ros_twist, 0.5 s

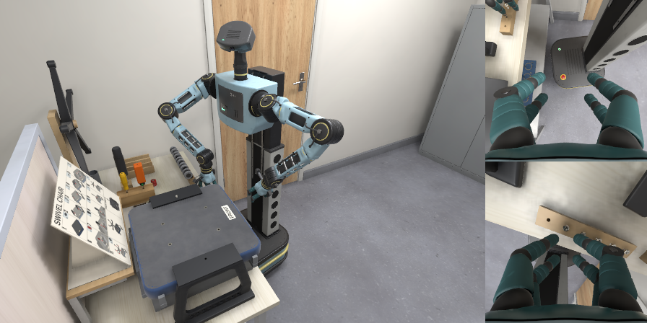R 262 -34 706, 0 0 -100, 19 -98 0, 20, tips 19 -18 131, 19 18 131, -19 18 131, -19 -18 131. L 132 227 781, -8 -55 -83, -99 14 0, 60, tips 19 38 131, 19 -38 131, -19 -38 131, -19 38 131. Base. Camera 836 1037 1635, -51 -68 -52, -79 61 -2

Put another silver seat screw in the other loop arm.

right_twist: {linear: {x: 0.012, y: 0.001, z: -0.031}, angular: {x: 0.00, y: 0.00, z: 0.00}}
right_gripper: {position: 0.020}
right_thumb: {thumb_x: 0.000, thumb_y: 0.000, thumb_z: 0.000}
right_index: {index_x: 0.000, index_y: 0.000, index_z: 0.000}
right_middle: {middle_x: 0.000, middle_y: 0.000, middle_z: 0.000}
right_ring: {ring_x: 0.000, ring_y: 0.000, ring_z: 0.000}
left_twist: {linear: {x: 0.000, y: 0.000, z: 0.000}, angular: {x: 0.00, y: 0.00, z: 0.00}}
left_gripper: {position: 0.060}
left_thumb: {thumb_x: 0.000, thumb_y: 0.000, thumb_z: 0.000}
left_index: {index_x: 0.000, index_y: 0.000, index_z: 0.000}
left_middle: {middle_x: 0.000, middle_y: 0.000, middle_z: 0.000}
left_ring: {ring_x: 0.000, ring_y: 0.000, ring_z: 0.000}
cmd_vel: {linear: {x: 0.000, y: 0.000}, angular: {z: 0.000}}
